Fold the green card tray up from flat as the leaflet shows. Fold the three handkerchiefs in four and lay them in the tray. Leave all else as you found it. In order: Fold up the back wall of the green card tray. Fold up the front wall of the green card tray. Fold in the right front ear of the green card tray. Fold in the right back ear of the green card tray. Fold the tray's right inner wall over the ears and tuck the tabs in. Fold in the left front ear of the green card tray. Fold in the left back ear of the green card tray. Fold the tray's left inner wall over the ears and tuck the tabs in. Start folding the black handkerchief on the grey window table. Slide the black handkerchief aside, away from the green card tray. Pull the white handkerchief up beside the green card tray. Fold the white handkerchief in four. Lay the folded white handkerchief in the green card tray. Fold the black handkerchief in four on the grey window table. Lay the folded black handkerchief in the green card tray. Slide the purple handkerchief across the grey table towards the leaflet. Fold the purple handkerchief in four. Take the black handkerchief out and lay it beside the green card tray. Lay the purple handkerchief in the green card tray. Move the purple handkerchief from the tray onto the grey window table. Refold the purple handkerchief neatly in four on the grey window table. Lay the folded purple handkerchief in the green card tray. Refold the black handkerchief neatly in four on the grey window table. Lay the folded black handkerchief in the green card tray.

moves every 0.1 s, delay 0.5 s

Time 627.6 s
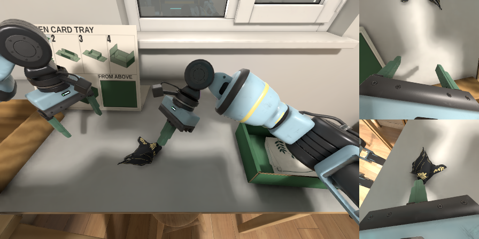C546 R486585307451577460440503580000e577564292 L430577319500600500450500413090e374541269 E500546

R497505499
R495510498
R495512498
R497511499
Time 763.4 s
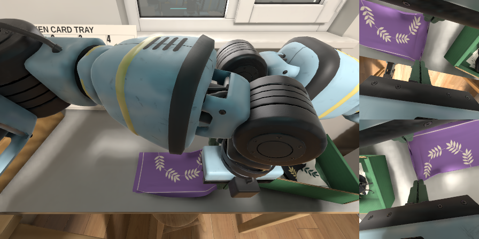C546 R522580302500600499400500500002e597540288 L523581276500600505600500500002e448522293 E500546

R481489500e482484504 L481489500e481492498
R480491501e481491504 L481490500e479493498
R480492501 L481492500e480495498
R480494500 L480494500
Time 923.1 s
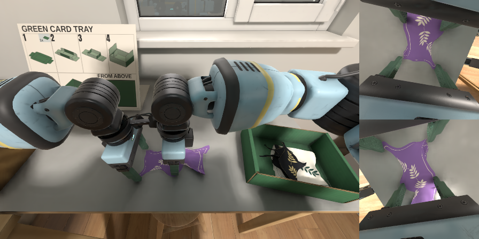C545 R496592298499600499499501600072e573536295 L473593296518598500497500400086e387545282 E500546

hold
L492514502499499505500
L492512502499499507500
L493509503
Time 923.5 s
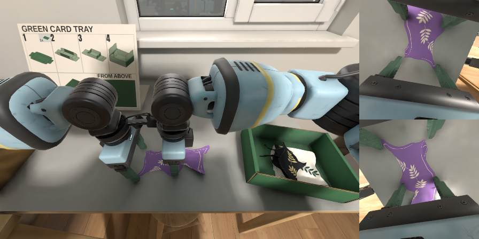C545 R496592298499600499499501600072e573536295 L472593296517598500498500400086e386545281 E500546

L493506502
L495502502
L496499501
L498496501
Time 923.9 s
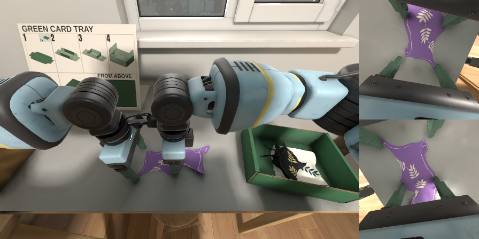C545 R496592298499600499499501600072e573536295 L472593296516599500498500400086e387545281 E500546

L500494502
L500496507500499501500
L500498513500499502497
L501499519501499503500
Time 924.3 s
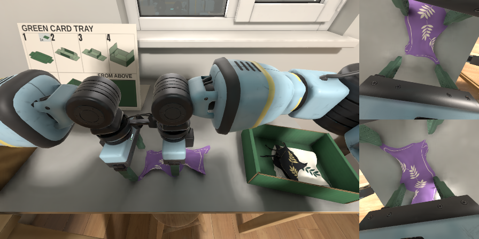C546 R497592298500600499499501600072e573536295 L471593296512599500498500400087e388544282 E500546

L501498525501500503497
L502498527501500504500
L503500526502499505500
L507502524503499506500
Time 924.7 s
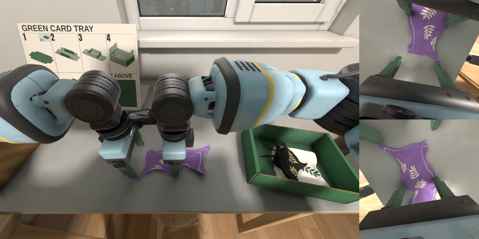C546 R497592298500600499499501600072e574536295 L470591298511599500499500400087e389543282 E500546

L509504522503500506500e521493511
L507506515502500504497
L504507509501500502500
hold
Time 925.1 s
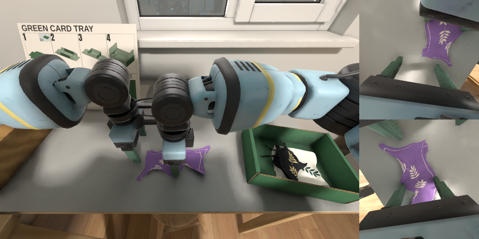C546 R497592298500600499499501600072e574536295 L471590308505600501500501400083e394542285 E500546

hold
hold
L499501501500497500500
L499501502500494500504
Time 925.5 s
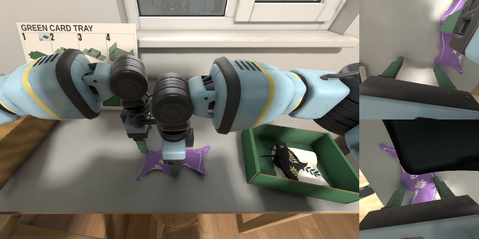C546 R497592298500600499499501600072e573536295 L474591315498600504500504400080e402539289 E500546

L498500502500491500500
L498499502500489500507
L497498502500487500500
L497498503500487500510
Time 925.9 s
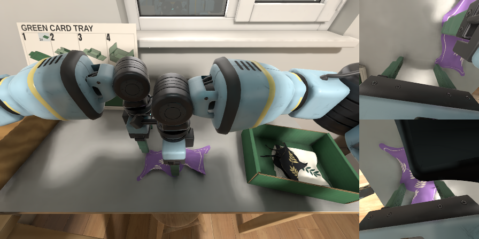C546 R497592298500600499499501600072e574536295 L475592316498600505501505400080e402540290 E500546

L497499503500488500500
L498500502500489500500
L498502502499492500500
L499504502499496500500
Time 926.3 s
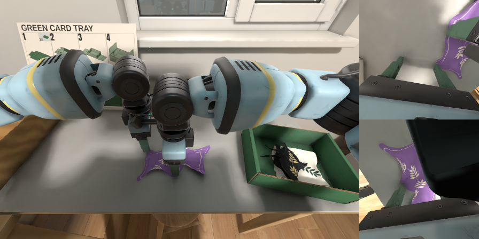C546 R497592298500600499499501600072e574536295 L474591316497600505513505401080e402540290 E500546

L500504501500498500500
L500502501
hold
hold
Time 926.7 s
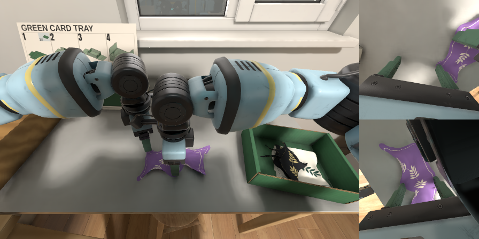C546 R497592298500600499499501600072e574536295 L473590317496600504532505405090e402540289 E500546

L500503501
L500505501
hold
hold
L499504501
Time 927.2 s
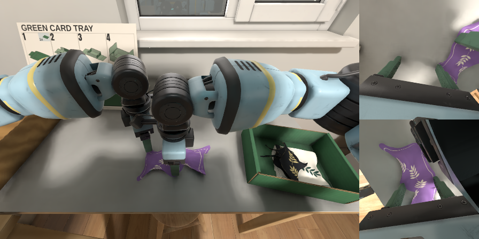C546 R497592298500600499499501600072e574536295 L473591317496600504535505406090e402540290 E500546

L499506501
L500508501
L499509501
hold
L499509501
